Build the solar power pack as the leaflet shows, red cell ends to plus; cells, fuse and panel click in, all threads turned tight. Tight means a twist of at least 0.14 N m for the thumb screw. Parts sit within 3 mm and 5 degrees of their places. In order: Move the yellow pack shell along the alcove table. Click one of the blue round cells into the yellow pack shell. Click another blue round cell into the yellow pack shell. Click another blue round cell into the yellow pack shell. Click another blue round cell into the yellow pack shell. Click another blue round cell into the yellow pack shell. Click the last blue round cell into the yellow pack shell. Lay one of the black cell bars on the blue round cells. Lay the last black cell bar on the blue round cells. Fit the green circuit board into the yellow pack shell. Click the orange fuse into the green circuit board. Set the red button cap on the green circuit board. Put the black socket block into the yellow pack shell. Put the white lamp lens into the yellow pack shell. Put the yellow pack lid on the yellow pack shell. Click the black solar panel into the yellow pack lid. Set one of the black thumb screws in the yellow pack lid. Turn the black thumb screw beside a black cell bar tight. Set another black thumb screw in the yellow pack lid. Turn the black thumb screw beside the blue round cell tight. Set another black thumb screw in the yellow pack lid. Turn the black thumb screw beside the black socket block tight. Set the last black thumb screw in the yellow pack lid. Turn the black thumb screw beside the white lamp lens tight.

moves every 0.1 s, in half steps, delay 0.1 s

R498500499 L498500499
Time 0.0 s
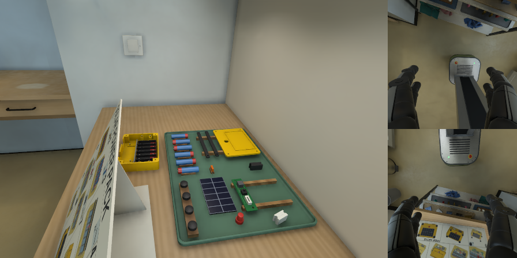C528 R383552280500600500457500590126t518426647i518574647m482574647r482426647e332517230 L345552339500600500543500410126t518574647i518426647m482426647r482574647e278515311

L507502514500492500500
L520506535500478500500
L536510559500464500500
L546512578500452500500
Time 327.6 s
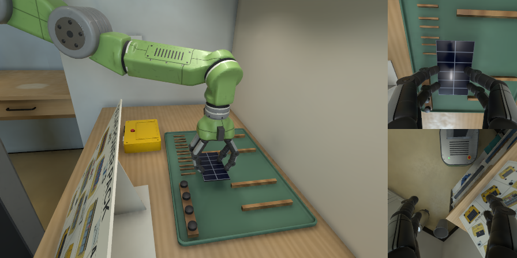C528 R402540280500600500564500577126t518426647i518574647m482574647r482426647e334505305 L514586372501600499598500518045t518529646i518468646m482468646r482538647e438508379

L452492591502498500500
L444494588
L440494586
L437494584502498502500
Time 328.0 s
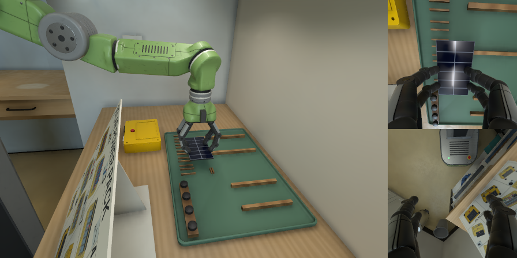C528 R402540280500600500564500577126t518426647i518574647m482574647r482426647e334505305 L506585390501600499598499519045t518529646i518468646m482468646r482538647e428511386

L433496579
Re500502500 L427498575500498502500e448498512
L424498572
L420498568502498500500
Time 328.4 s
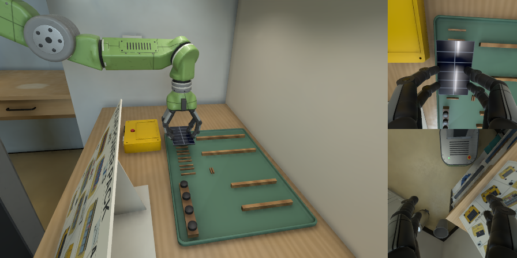C528 R402540280500600500564500577126t518426647i518574647m482574647r482426647e334505305 L493584407501600500598500520045t518529646i518468646m482468646r482538647e416512390

L417500561
L411500557
L410502549500498502500
L423502538
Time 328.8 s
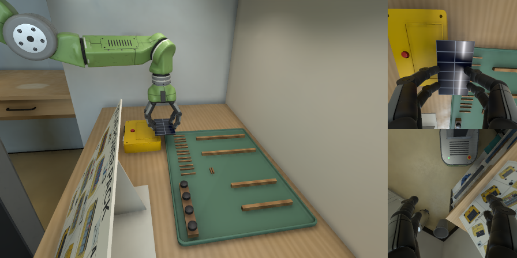C528 R402540280500600500564500577126t518426647i518574647m482574647r482426647e334505305 L476584421501600500598499521045t518529646i518468646m482468646r482538647e404512390

L441502528
L462502518
L477500510
L489500505
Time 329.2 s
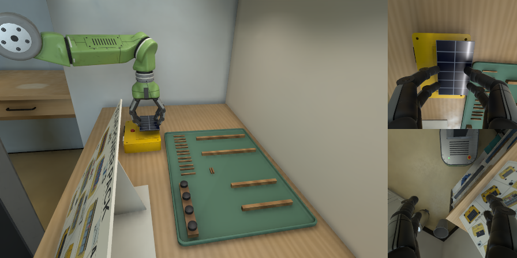C528 R402540280500600500564500577126t518426647i518574647m482574647r482426647e334505305 L461584429501600499598500522045t518529646i518468646m482468646r482538647e397512387

hold
hold
hold
hold
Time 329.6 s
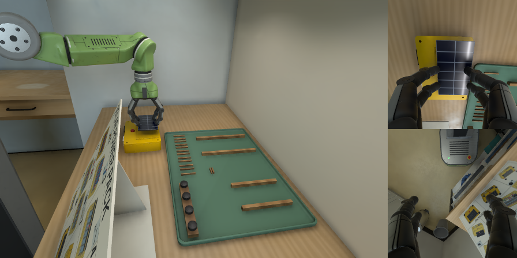C528 R402540280500600500564500577126t518426647i518574647m482574647r482426647e334505305 L459585430500600499598500522045t518529646i518468646m482468646r482538647e396512387

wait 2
L496502485502498498500
L495508473
L495516475500498498500
L496522485500498498500
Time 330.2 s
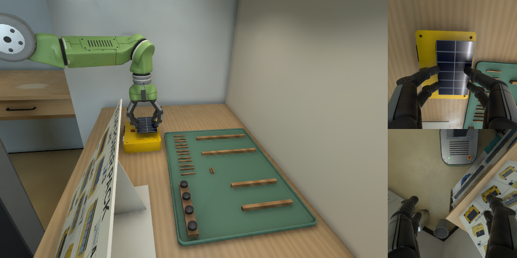C528 R402540280500600500564500577126t518426647i518574647m482574647r482426647e334505305 L459586426501600500597499523045t518529646i518468646m482468646r482538647e394512386

L497520494
L498516498500500498500
Lt500496500i500509499m500510499r500485498
Lt500502501i500497502m500497502r500501501
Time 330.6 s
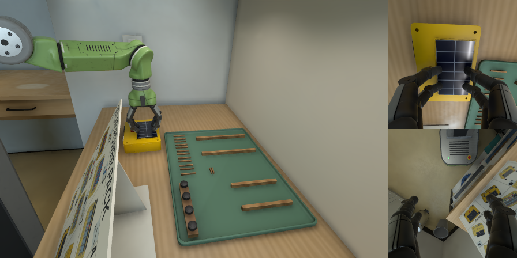C528 R402540280500600500564500577126t518426647i518574647m482574647r482426647e334505305 L459590425502600501597498523040t518529646i518473645m482472645r482528645e393514385

L498504500i500495502m500495502
Lt500503501i500492502m500493502
L496508500m500493501
L496514500i500493501
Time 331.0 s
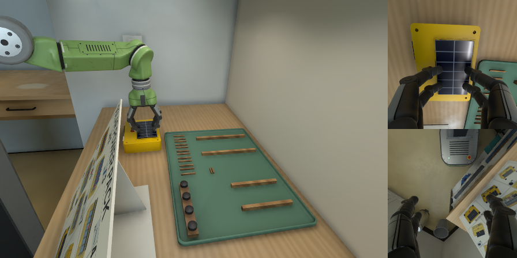C528 R402540280500600500564500577126t518426647i518574647m482574647r482426647e334505305 L459589425502600501597498523042t518530647i518473646m482472646r482529647e393514385

L494522499i500493502m500494502r500501500
L492530499i500493502m500494502
L492536499
L492536499i500492502
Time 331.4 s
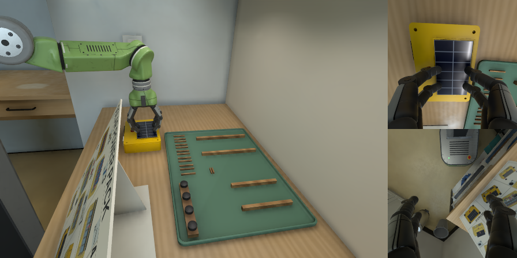C528 R401540280500600500564500577126t518426647i518574647m482574647r482426647e334505305 L459590425502600501597498524043t518530647i518471645m482471645r482530646e394514385

Lm500493503r500502501
L492536499i500492503
Li500491503
L490534499t500501500r500503501
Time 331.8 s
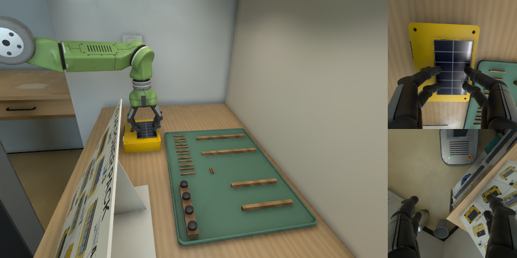C528 R401540280500600500564500577126t518426647i518574647m482574647r482426647e334506305 L460590425502600501597498524043t518530647i518471645m482470645r482529646e395514386

L490520499m500493504
L490506499i500491504r500504501
L492504499
Li500491502m500491502r500501500
Li500494501m500493501r500499500
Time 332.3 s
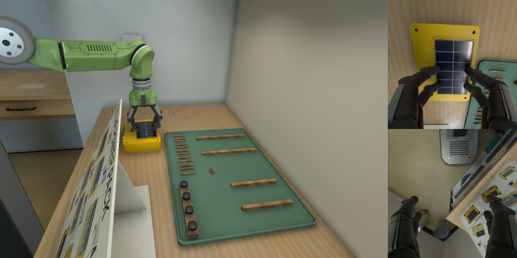C528 R402540280500600500564500577126t518426647i518574647m482574647r482426647e334506305 L459589425501600500597499524047t518531647i518467648m482469648r482532647e394514385

Li500495501
L492506497i500496500
L494496497i500497500m500495500r500499500
L494482499i500498500
